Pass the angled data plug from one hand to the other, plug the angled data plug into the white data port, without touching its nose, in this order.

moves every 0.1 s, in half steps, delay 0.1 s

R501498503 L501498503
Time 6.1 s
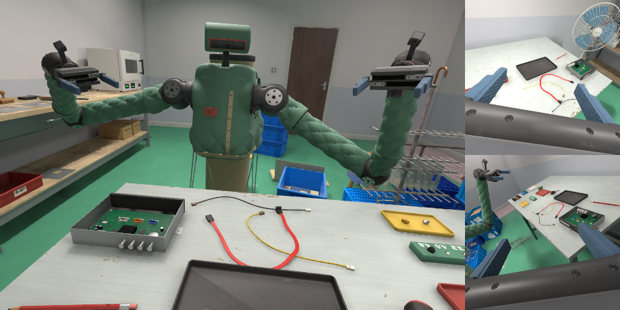C519 R399518431584525452448513416110e298566553 L582508385432531433431507572110e655595482

R499492502 L501492503
R499480502e501486494 L501480503e499482497
R500464504e500470496 L501462503e498466499
R500450504e501456494 L501448503e499452497
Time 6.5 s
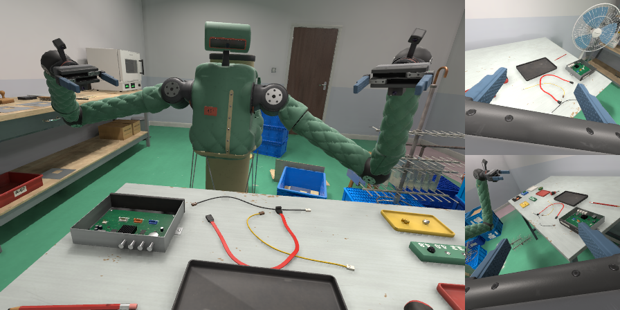C519 R399516431584525452448513416110e298565553 L582506384432531433431507572110e656594482

R500442504e500452488 L501440503e503444495
R499444502e500454488 L499444502e503446495
R499450502e501458491 L499452502e501452498
R501454503e501460494 L499454502e498456499
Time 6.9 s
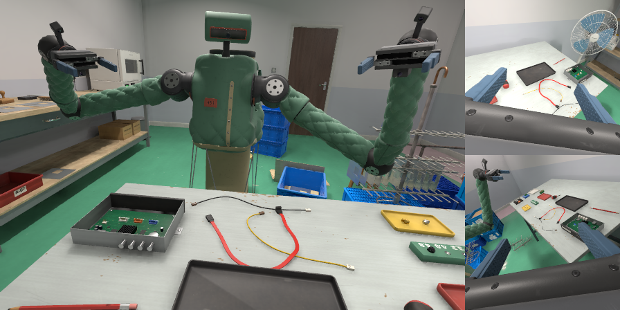C519 R399505431584525452448513416110e298555552 L582495385432531433431507572110e656583481

R500454504e501458494 L501452503e499454497
R500458504e502462497 L501458503e498460499
R498472503e503470499 L501472503e493474503
hold
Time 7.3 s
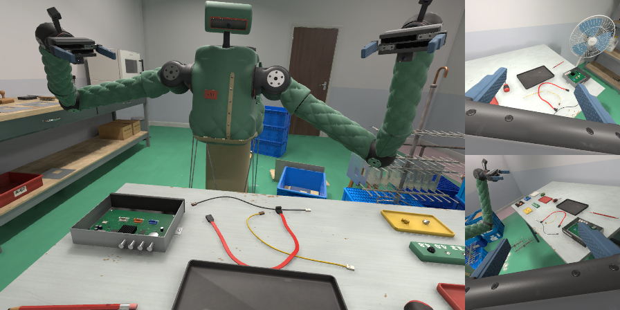C519 R399496431584525452448513416110e298545552 L582487384432531433431507572110e656574482

R501498503
hold
hold
hold
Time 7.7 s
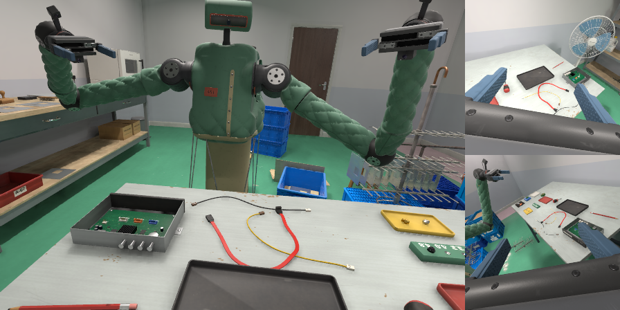C519 R399496431584525452448513416110e298543553 L582486384432531433431507572110e655573482

L486518503508492498490
L468542502517486496481
L455562500523480493500
L449570499526476492490
